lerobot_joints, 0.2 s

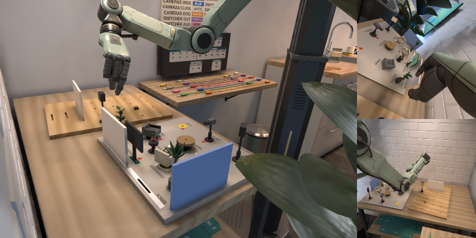R joints -37 34 76 43 -102 -91, 476 472 178, 10 20 -98, -73 68 6, 29, tips 20 23 149, 19 90 150, 8 52 89, -13 49 79. Torso joints 763. Base. Camera 60 1111 397, 27 -88 -40, -95 -32 5
{"j1.pos": -36.9, "j2.pos": 34.4, "j3.pos": 76.2, "j4.pos": 43.0, "j5.pos": -102.1, "j6.pos": -91.1, "grip.pos": 25, "thumb_x.pos": 19.6, "thumb_y.pos": 22.9, "thumb_z.pos": 148.6, "index_x.pos": 19.4, "index_y.pos": 89.7, "index_z.pos": 150.1, "middle_x.pos": 8.1, "middle_y.pos": 52.2, "middle_z.pos": 89.0, "ring_x.pos": -13.5, "ring_y.pos": 48.7, "ring_z.pos": 79.2, "t1.pos": 762.8, "forward.pos": 0.0, "left.pos": 0.0, "turn_left.pos": 0.0}

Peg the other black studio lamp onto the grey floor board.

{"j1.pos": -32.6, "j2.pos": 36.5, "j3.pos": 72.5, "j4.pos": 42.6, "j5.pos": -102.2, "j6.pos": -96.3, "grip.pos": 25, "thumb_x.pos": 19.9, "thumb_y.pos": 22.4, "thumb_z.pos": 148.7, "index_x.pos": 19.3, "index_y.pos": 89.3, "index_z.pos": 150.0, "middle_x.pos": 8.1, "middle_y.pos": 52.3, "middle_z.pos": 89.2, "ring_x.pos": -13.4, "ring_y.pos": 48.5, "ring_z.pos": 78.8, "t1.pos": 762.8, "forward.pos": -0.1, "left.pos": 0.0, "turn_left.pos": 0.0}
